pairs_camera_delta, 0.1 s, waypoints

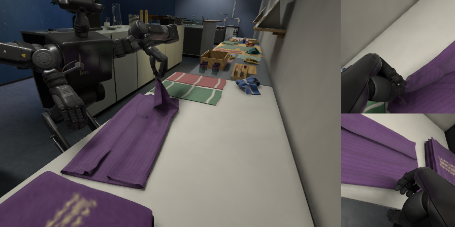R -338 31 688, -11 86 50, 80 38 -47, 41, tips 15 18 124, 21 75 125, 4 75 125, -12 76 121, -27 77 109. L -59 -178 910, -2 89 45, -94 -17 30, 0, tips 14 -41 125, 22 -52 126, 3 -51 125, -13 -47 122, -27 -49 109. Base. Camera 1249, 5 -88 -47

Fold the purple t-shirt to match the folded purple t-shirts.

R: position x=+0 y=+0 z=+0 rotation rx=+0.0 ry=-0.4 rz=+0.7 thumb thumb_x=+0 thumb_y=+0 thumb_z=+0 index index_x=+0 index_y=+0 index_z=+0 middle middle_x=+0 middle_y=+0 middle_z=+0 ring ring_x=-1 ring_y=+0 ring_z=+1 little little_x=+0 little_y=+0 little_z=+0 | L: position x=-20 y=+17 z=+15 rotation rx=+1.0 ry=-0.3 rz=+1.9 grip=+1 thumb thumb_x=+5 thumb_y=-37 thumb_z=-20 index index_x=-3 index_y=+23 index_z=-11 middle middle_x=+2 middle_y=+10 middle_z=-6 ring ring_x=+0 ring_y=+0 ring_z=+0 little little_x=+0 little_y=+0 little_z=+0 | base forward=+0 left=+0 turn_left=+0.0
